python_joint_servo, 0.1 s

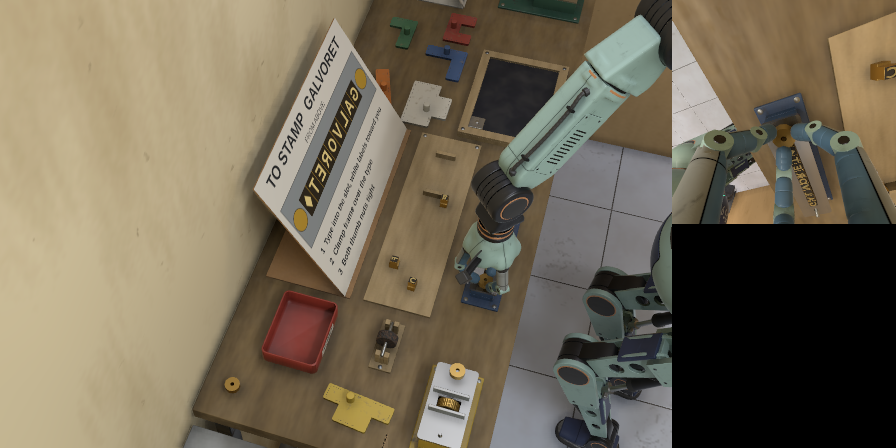R joints -45 22 113 -11 39 92, 292 313 54, -1 -1 -100, 78 -63 -1, 19, tips 0 -18 145, 15 8 145, -15 9 145. Torso joints 220. Base. Camera 90 1174 1422, 29 -50 -81, -88 -48 -2
arm.servo_j([-0.784, 0.376, 1.974, -0.187, 0.689, 1.600])
arm.gripper.move(0.019)
arm.move_thumb(0.000, -0.018, 0.145)
arm.move_index(0.015, 0.008, 0.145)
arm.move_middle(-0.015, 0.009, 0.145)
torso.move(0.220)
base.move(0.000, 0.000, 0.000)

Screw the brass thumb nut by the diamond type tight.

arm.servo_j([-0.787, 0.375, 1.974, -0.194, 0.690, 2.122])
arm.gripper.move(0.000)
arm.move_thumb(0.000, -0.001, 0.136)
arm.move_index(-0.008, -0.004, 0.130)
arm.move_middle(0.007, -0.004, 0.131)
